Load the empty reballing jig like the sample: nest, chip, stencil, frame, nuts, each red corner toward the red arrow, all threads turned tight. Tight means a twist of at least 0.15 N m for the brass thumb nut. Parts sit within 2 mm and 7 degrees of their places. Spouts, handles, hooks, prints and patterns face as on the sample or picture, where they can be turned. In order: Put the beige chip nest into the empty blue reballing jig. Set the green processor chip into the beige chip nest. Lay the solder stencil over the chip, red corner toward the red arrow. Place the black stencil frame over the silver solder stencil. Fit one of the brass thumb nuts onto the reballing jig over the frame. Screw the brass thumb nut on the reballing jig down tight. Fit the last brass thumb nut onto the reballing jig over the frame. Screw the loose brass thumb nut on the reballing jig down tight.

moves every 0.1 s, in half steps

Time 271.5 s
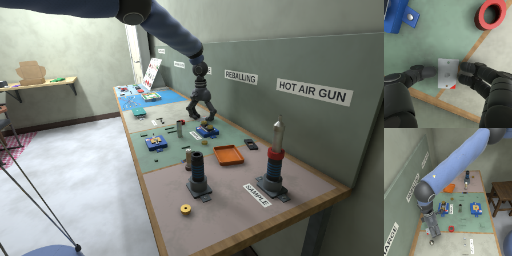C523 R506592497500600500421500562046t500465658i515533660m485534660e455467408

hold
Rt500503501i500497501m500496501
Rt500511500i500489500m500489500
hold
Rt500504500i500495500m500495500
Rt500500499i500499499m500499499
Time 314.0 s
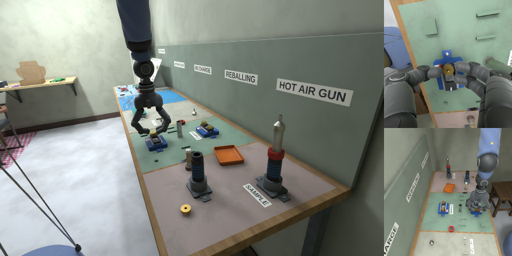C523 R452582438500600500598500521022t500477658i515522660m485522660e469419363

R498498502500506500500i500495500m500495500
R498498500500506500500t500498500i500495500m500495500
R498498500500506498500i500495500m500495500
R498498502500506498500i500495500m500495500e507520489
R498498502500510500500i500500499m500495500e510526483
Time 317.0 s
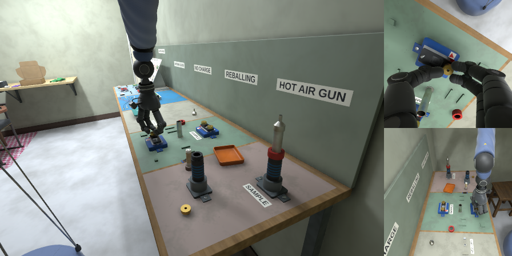C523 R452582439500600500433500574013t500480659i515516661m485514661e477457342

R498498498500598500500
R498498500500598500500
R498498500500596500500e501524492
R498498500500598500500
R498498500498598500500
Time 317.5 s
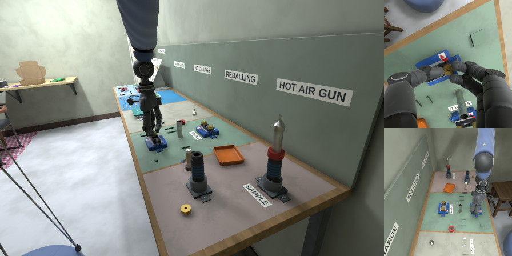C523 R452582438500600500517500599012t500480659i515516661m485514661e477463340

R498498500498598500500e499518494
R498498500500596500500
R498498500500596500500
R498498500500580500500e499518494
R498498500500542500500
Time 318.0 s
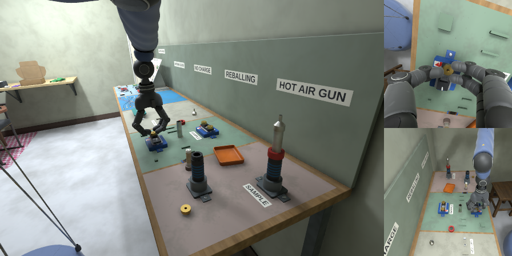C523 R452582438500600500586500551012t500480659i515516661m485514661e476468338

hold
Ri500484490
hold
R498498502t500509495i500491495m500492496
R498498502500496500500t500501500i500499500m500499500e502486504
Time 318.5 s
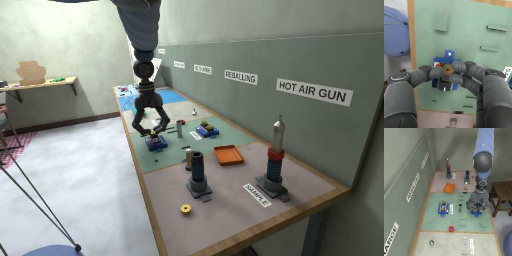C523 R452582438500600500588500547013t500480659i515516661m485514661e476468338

R498498502500492500500t500499500i500501500m500501500e501480506
R498498502500488500500t500497500i500503500m500503500e501476506
R498498502500470500500t500496500i500505500m500505500
R496498500500438500500t500494500i500507500m500509500e501476508
R496498500500412500500t500497500m500506500
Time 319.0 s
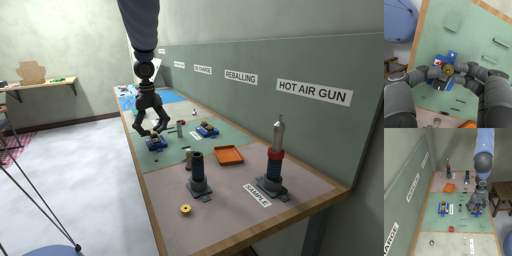C523 R452582438500600500567500575024t500474659i515521661m485521661e477462340

R498496502500404498500t500500499i500503499m500504499
R498498500500404498500t500502500m500501499
R498498500500404500500i500500499
R498496502500404500500
R498496502502404500500e501470506
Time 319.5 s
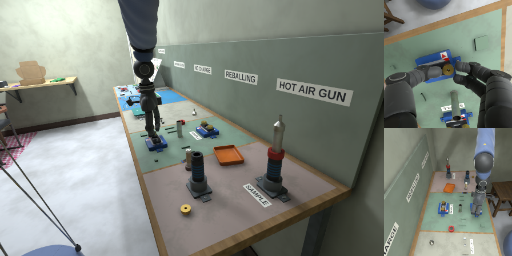C523 R452582439500600500483500599024t500476659i515523660m485523660e477457342

R496498500500404500500
R496496500500406500500
R496496502500408500500
R498496502500410500500
R498498500500408500500
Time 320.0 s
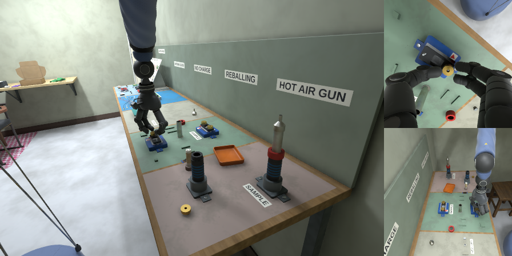C523 R452582438500600500414500551024t500476659i515523660m485523660e476450345

R498498500502406500500
R498498500502404500500
R498498500500404498500
R498496502500402498500e496472518
R496496502500402500500
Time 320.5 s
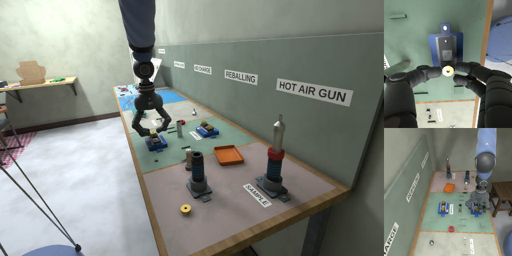C523 R452582438500600500407500464024t500476659i515523660m485523660e476445347

R498496502500400500500
R498496502500400500500e496472516
R498498500500400500500
R498496502502400500500
R498498500502400500500e494472515
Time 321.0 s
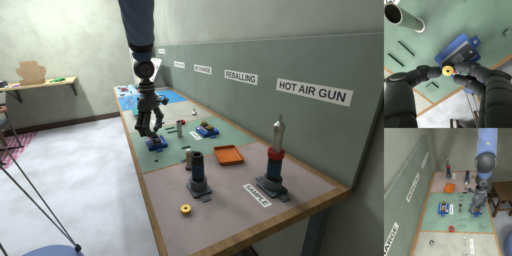C523 R452582439500600500474500403024t500476659i515523660m485523660e475437351

R498496500502398498500
R496496502500400498500
R496498500500400500500
R498498500500400500500e492470519
R498498500500400500500
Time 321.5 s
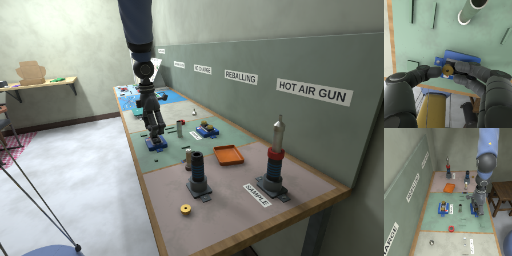C523 R452582438500600500563500422024t500476659i515523660m485523660e473428357

R498496500500398500500
R496498500500400500500e489470523
R498496502502400500500
R498496502500400500500
R498498500500406500500
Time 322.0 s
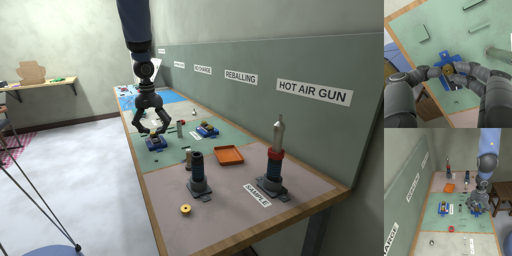C523 R452582439500600500600500505024t500476659i515523660m485523660e469419363

R498498500500442500500
hold
R498496500500498500500
hold
hold
hold
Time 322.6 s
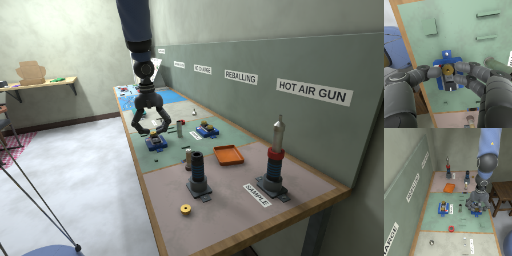C523 R452582438500600500598500521024t500476659i515523660m485523660e468417365

R496498502500502500500t500505500i500495500m500495500
R498498500500504500500e508518487
R498498500500506500500m500495500e513528479
R498498500500506500500t500498500i500495500m500495500e513530479
R498500500500506498500t500498500m500495500
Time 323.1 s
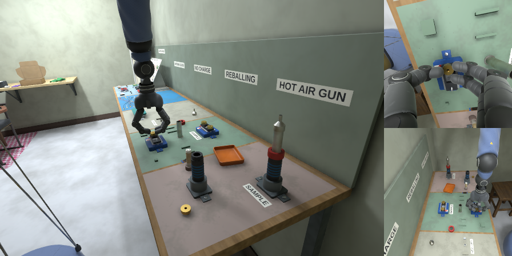C523 R452582438500600500599500517015t500479659i515517660m485516660e470421362

R498498502500508498500i500495500m500495500
R496498502500514500500i500501500m500495500
R496498502500524500500i500501500m500498500e508522487
R496498502500554500500t500507497i500495498m500495497e518554464
R496498502500584500500t500513493i500490495m500490494
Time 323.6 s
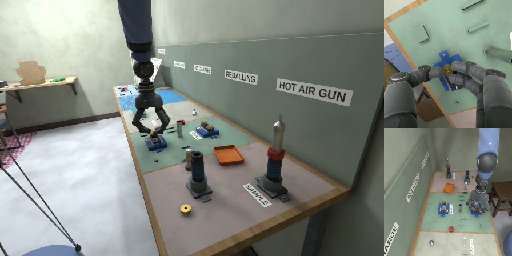C523 R452582438500600500600500494013t500479658i515515660m485514661e472426358

R498498500500598500500t500517491i500487493m500486491
R498498500498600500500
R498498502498598500500t500517491i500486493m500485491
R498498502500598500500
R498500500500598500500t500517490i500485492e506532481
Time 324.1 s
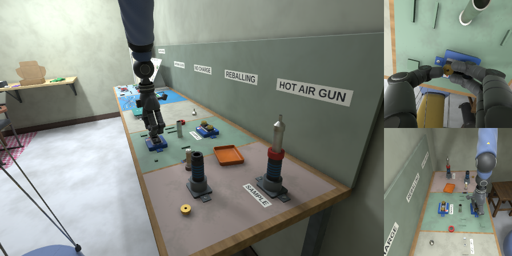C523 R452582438500600500549500413012t500480659i515515660m485514661e475437351

R498500500500598500500
R498500500498596500500
R498500500498596500500
R498500500498596500500e503528490
R500500500500598500500
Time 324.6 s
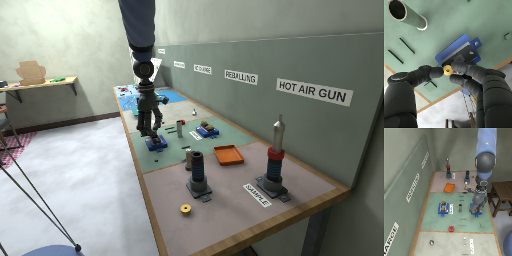C523 R452582439500600500462500408012t500480659i515515660m485514662e476444347

R500500500500598500500
R500500500500596500500e501530490
R500500500498592500500
R498500500498592500500e503514492
R498498500500592500500
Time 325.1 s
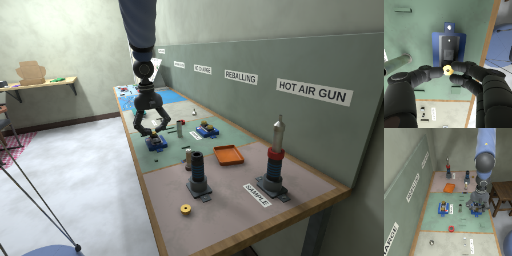C523 R452582439500600500404500471012t500480659i515515660m485514662e476450345

R498498500500596500500e501514490
R498498498500598502500
R498500498500596502500
R498498498500596500500e501524492
R498498500498598500500
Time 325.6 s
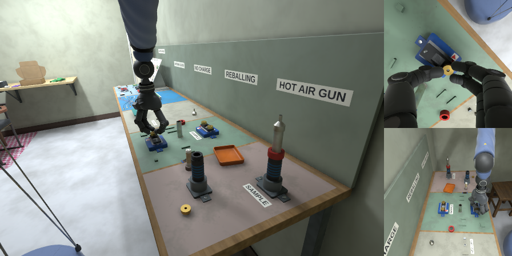C523 R452582439500600500418500557012t500480659i515516661m485514662e477455342

R498498500500598500500
R498498500500596500500
R498498500500596500500e499526492
R498498500500598500500
R498498500500598500500e499522494
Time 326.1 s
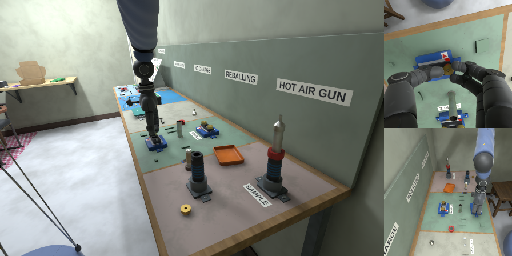C523 R452582438500600500495500600012t500480659i515516661m485514662e476462340

R498498500500598500500
R498498500500596500500e499520494
R498498500500596502500
R498498500500598500500
R498498500498596500500e498520496
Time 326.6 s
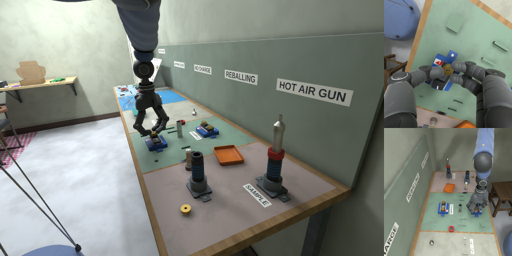C523 R452582438500600500575500566012t500480659i515516661m485514662e476468338

R498498500498568500500
R498498500500530500500
Rt500516490m500484490
Rt500515491m500485491
Ri500486492
R498498500500496500500t500507497i500493497m500493497e500496502
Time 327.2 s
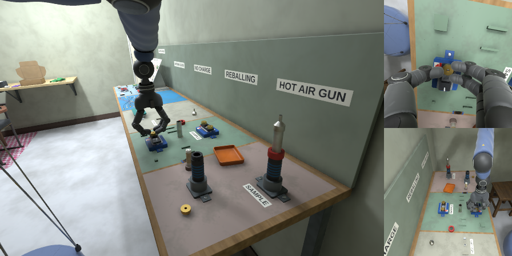C523 R452582438500600500588500548012t500480659i515515661m485514662e476469338

R498498500500494500500t500499500i500501500m500501500e502482502
R498500500500490500500t500498500i500502500m500502500e501478506
R498500500500486500500t500497500i500504500m500504500e501478506
R498498502500460500500t500495500i500505500m500505500
R498496502500428500500i500506500m500508500e501480506
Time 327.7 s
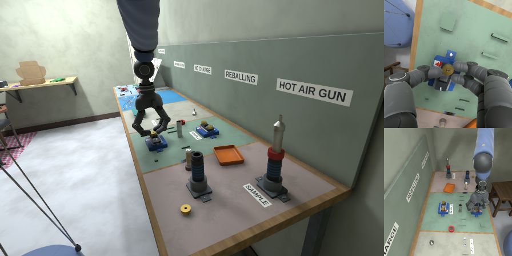C523 R452582438500600500574500567021t500476659i515520661m485518662e476464340

R496496500500410500500t500499500m500506499
R496496502500404500500m500503499e501476508
R498498502502404500500t500501500
R498498502502404500500i500500499
R498496500500404498500
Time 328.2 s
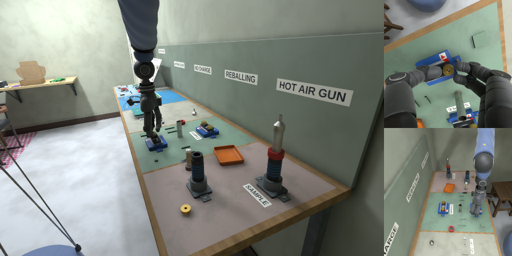C523 R452582438500600500494500600025t500476659i515523660m485523661e477458341

R498496502500404498500e501474512
R496498502500406500500
R496496502500406500500
R498498500500404500500e499476510
R498498500500406500500e502488500
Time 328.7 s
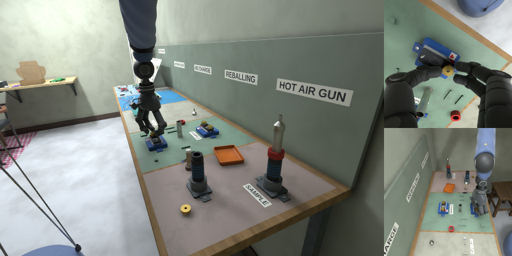C523 R452582438500600500419500558024t500476659i515523660m485523661e476451344

R498496500500410500500
R496498500500410500500
R498496502502408498500
R498498502502406500500e497476512
R498498500500402500500
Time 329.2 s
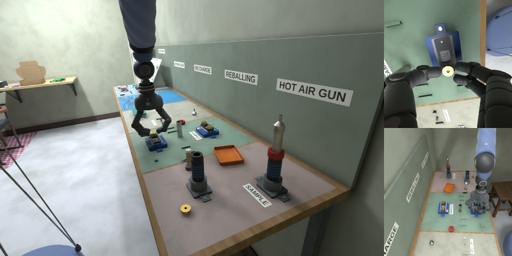C523 R452583438500600500403500476024t500476659i515523660m485523661e476447346

R498496502500400498500
R498494500500400498500e496474514
R498498500500400500500
R498498502500400500500e496472516
R498498502502400500500
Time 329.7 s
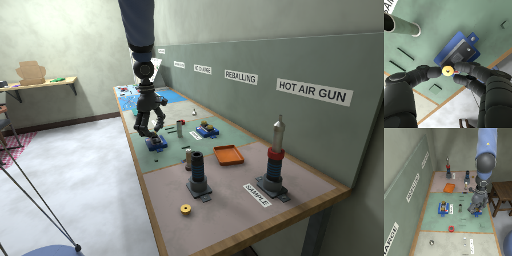C523 R452582439500600500462500407024t500476659i515523660m485523661e475439350

R498496500500400500500
R496498500500400500500e494472517
R498496502500400500500
R498496500500400500500
R498496500502400500500e492472517
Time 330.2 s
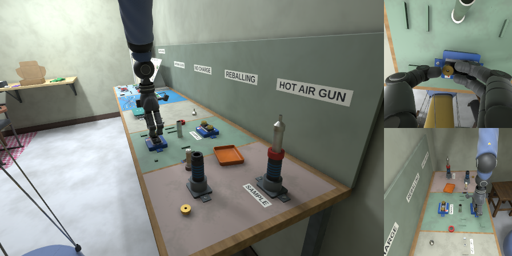C523 R452582438500600499544500410024t500476659i515523660m485523661e473431355

R496498500502400500500
R496498500500398500500
R498498500500398500500e489470523
R498496502502400500500
R498496502502402500500
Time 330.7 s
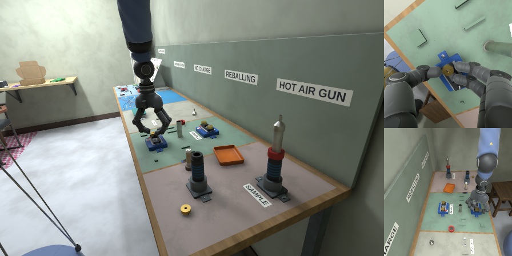C523 R452582438500600500600500492024t500476659i515523660m485523661e470422361

R498498500500414498500
R498496500500454498500
R496496500500488500500
hold
R498498502500500500500
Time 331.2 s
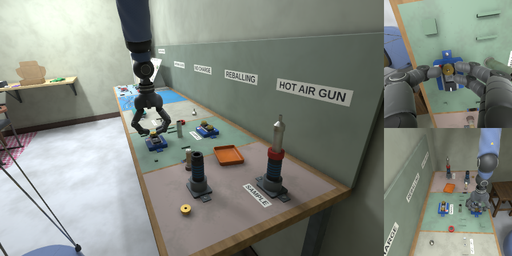C523 R452582438500600500598500522024t500476659i515523660m485523661e469418364

hold
hold
hold
R498498500500502500500t500503500i500498500m500497499
R498498500500504500500t500505500i500495500m500494499e507518489
R498498500500506500500e513530479
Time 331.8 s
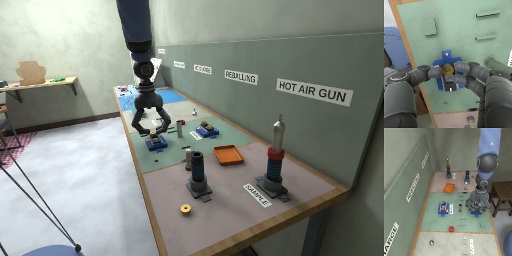C523 R452582439500600500598500520020t500478659i515521660m485520660e469419363

R498498500500506500500t500504500i500495500m500495500e510528483
R498498500500506500500t500498500i500495500m500495500e505518493
R498498500500508500500i500495500m500495500e502512496
R498498502500514500500i500500501m500495500e505514493
R496498500500524500500t500504498i500498499m500498499
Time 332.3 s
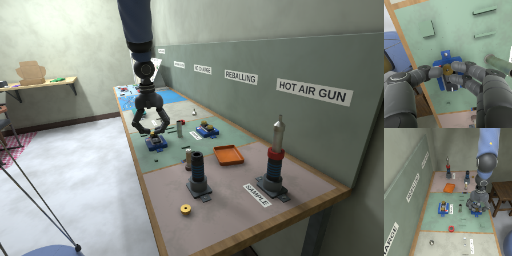C523 R452582438500600500599500512014t500478659i515515660m485514660e471423360

R496498500500554500500t500510495i500494496m500494496
R496498502498584500500t500513494i500491495m500492495
R498498502498596500500t500513493i500489494m500490494e510534481
R498498502500598500500t500515492i500487493m500488493
R498498502500598498500t500516491i500486492m500487492
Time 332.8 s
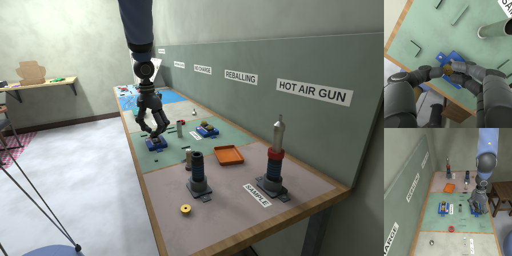C523 R452582438499600500583501444013t500480658i515516660m485514660e473430355

R498498502498600500500e508532481
R500498500498600500500
R500498500498598500500
R500498500498600500500e506532485
R500498500500600500500
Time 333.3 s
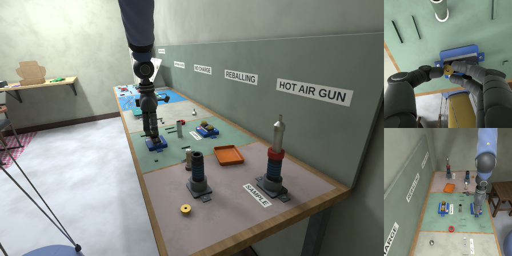C523 R452582439500600500505500400012t500480658i515516660m485514661e475439350

R500498500500600500500
R500498500498598500500e503532490
R500498500498598500500
R500498500498600500500e504528486
R500498498500600500500
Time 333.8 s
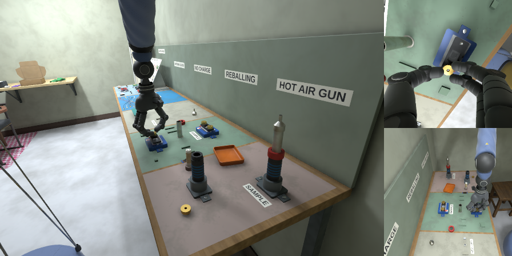C523 R452582439500600500423500436012t500480658i515516661m485514661e476446346

R498498498500598500500
R498498498498598502500
R498498498498594502500
R498498498500588500500
R498498498500592500500
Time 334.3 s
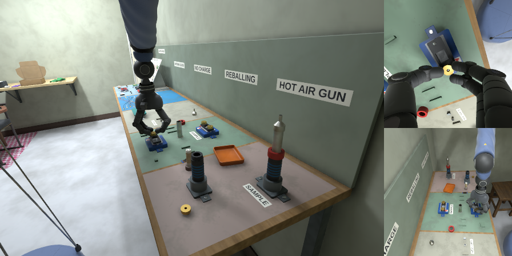C523 R452582439500600500402500519012t500480658i515516661m485514661e477455343

R498498498500596500500e502494500
R496498498500600500500
R496498500498600500500
R496498500500600502500e501526492
R498498500500600500500
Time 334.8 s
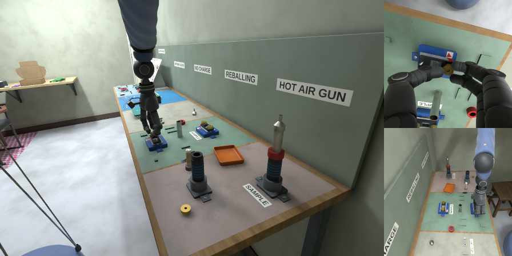C523 R452582439500600500447500585012t500480659i515516661m485515661e477457342

R498498500500594500500e499518492
R498498502500580500500e500500500
R500498502500566500500i500489492m500483490
R502498500500552500500
R504498500500536502500
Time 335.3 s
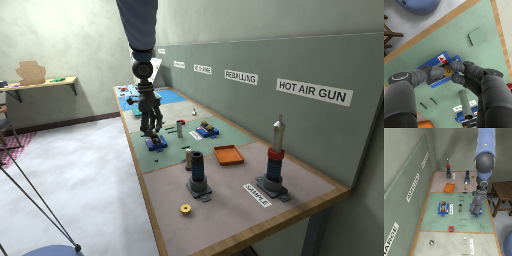C523 R451582438500600500521500598011t500481658i515511660m485518662e477460341

Ri500493494m500480489
R504496500500506500500
hold
hold
R504496500500538500500
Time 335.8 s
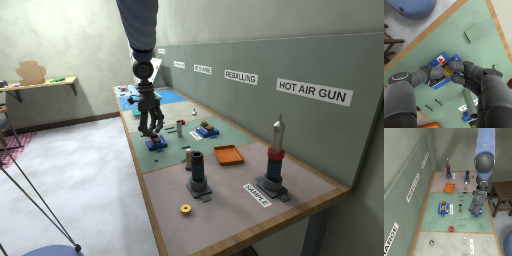C523 R451582438500600500528500596011t500481658i515511659m485518661e477460341

R504496500500572500500
R504496500500554500500i500496496m500480488
R506496499500522500500
Ri500499498m500479487
hold
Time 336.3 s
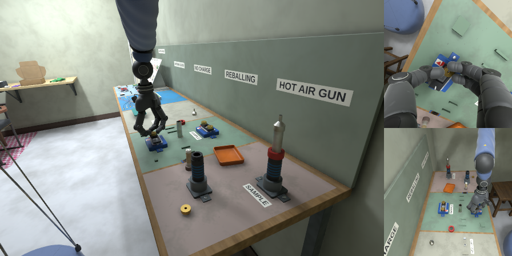C523 R451583439500600500559500581009t500481658i515507658m485519662e477464340

Rt500511494i500499499m500483491
R506496499t500504498i500500499m500494497
Rt500499500i500501500m500501500
Rt500498500i500503500m500502500
Rt500496500i500505500m500504500
Rt500495500i500506500m500505500
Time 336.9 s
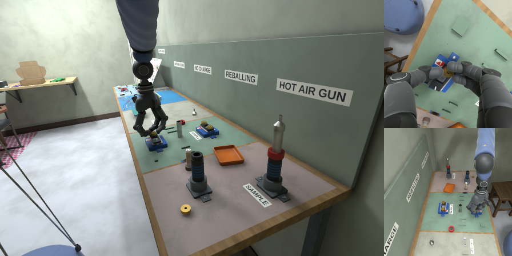C523 R451583439500600500560500580012t500479658i515507657m485521662e476464340

Rt500493500i500519502m500506499
Rt500496501i500519503m500503499
Ri500523504m500501499
Ri500513502
Ri500502501
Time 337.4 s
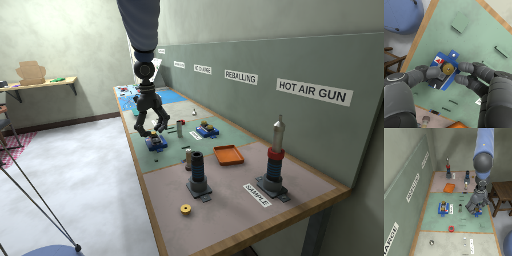C523 R453583438500600500560500580032t500473659i515530660m485525661e477464339

Ri500496500
R496492502i500495500e500492502
R496480502e501466508
R496462500500498500500e502442504
R496446481500494500500e500434486
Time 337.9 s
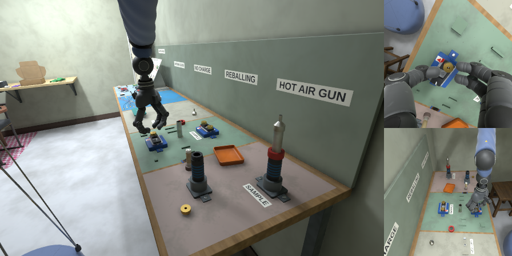C523 R452577438500600500559500581029t500474659i515525660m485525661e477456341

R497432461500488500500e498414468
R491432437500474500500e497422439
R491438418500460500500e493444421
R497454405498442502500e494462401
R505462406498430502500e490470398
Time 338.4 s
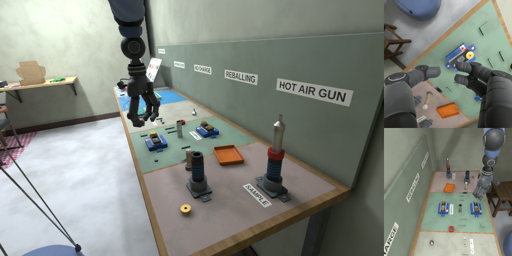C523 R451562418500600501526499597029t500474659i515525660m485525661e475438323

R515470407498422500500e486478398
R519480404498420500500e480484393
R525482406498422500500e478490395
R525488408498424500500e474492396
R529492409498422500500e471496402
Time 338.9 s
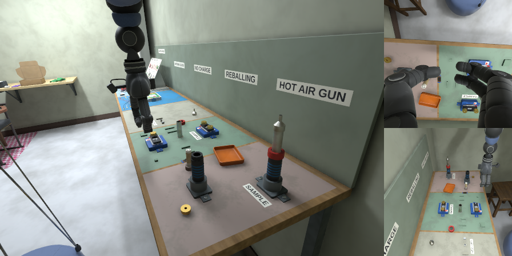C523 R458558392500600501454500589029t500474659i515525660m485525661e470433295

R529496411498424500500e469506406
R532498413498426500500e467506407
R534502413498426500500e464510411
R536502420500428498500e463512419
R535508422500430498500e463520423
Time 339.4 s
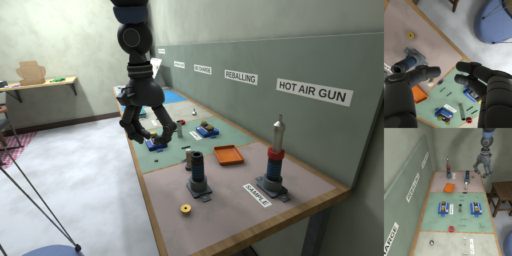C523 R467559369500600501408500540029t500474659i515525660m485525661e460435271

R537510422500430498500e461528423
R541516424498430498500
R547524425498430498500
R553536430498438500500
R558546436500450498500
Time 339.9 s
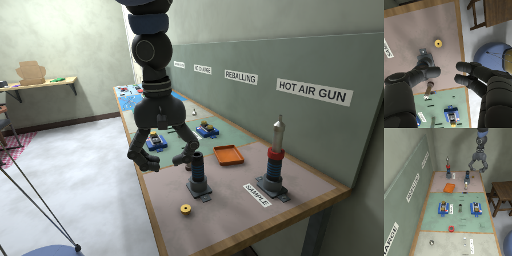C523 R481566349499600500402499480029t500474659i515525660m485525661e451441254

R557552444500466498500e486518478
R546554453498480498500e493520487
R527548473e499530494
R509540489e500538496
R500520498
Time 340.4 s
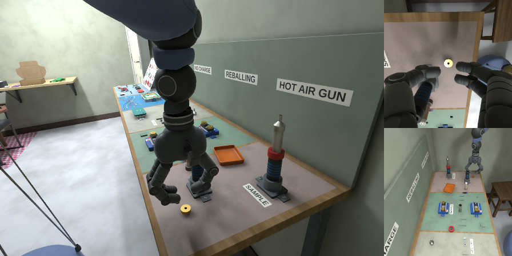C523 R490579340499600500405499467029t500474659i515525660m485525661e450448251

hold
hold
hold
hold
R498496502
R498496504
